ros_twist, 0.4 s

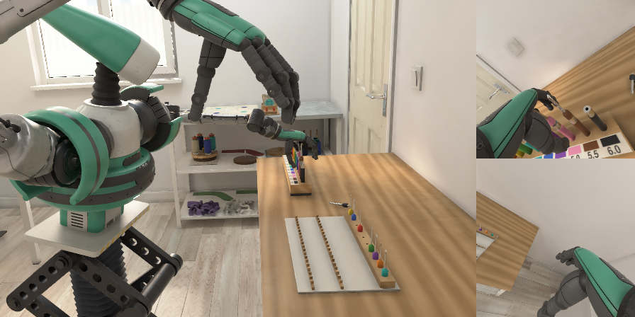R 482 -387 434, 0 0 -100, 100 0 0, 96, tips 15 -12 123, 21 106 124, 4 106 125, -13 107 122, -28 104 102. L 473 533 97, 30 12 -95, -88 -36 -32, 65, tips 15 -7 124, 24 -87 125, 6 -86 125, -10 -40 66, -22 -39 60. Base. Camera 603 -880 522, -24 93 -28, 97 24 -5

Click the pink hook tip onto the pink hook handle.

right_twist: {linear: {x: 0.000, y: 0.000, z: 0.000}, angular: {x: 0.00, y: 0.00, z: 0.00}}
right_gripper: {position: 0.096}
right_thumb: {thumb_x: 0.000, thumb_y: 0.000, thumb_z: 0.000}
right_index: {index_x: 0.000, index_y: 0.000, index_z: 0.000}
right_middle: {middle_x: 0.000, middle_y: 0.000, middle_z: 0.000}
right_ring: {ring_x: 0.000, ring_y: 0.000, ring_z: 0.000}
right_little: {little_x: 0.000, little_y: 0.000, little_z: 0.000}
left_twist: {linear: {x: -0.002, y: 0.000, z: -0.006}, angular: {x: 0.00, y: 0.00, z: 0.00}}
left_gripper: {position: 0.064}
left_thumb: {thumb_x: 0.000, thumb_y: 0.000, thumb_z: 0.000}
left_index: {index_x: 0.000, index_y: 0.000, index_z: 0.000}
left_middle: {middle_x: 0.000, middle_y: 0.000, middle_z: 0.000}
left_ring: {ring_x: 0.000, ring_y: 0.000, ring_z: 0.000}
left_little: {little_x: 0.000, little_y: 0.000, little_z: 0.000}
cmd_vel: {linear: {x: 0.000, y: 0.000}, angular: {z: 0.000}}
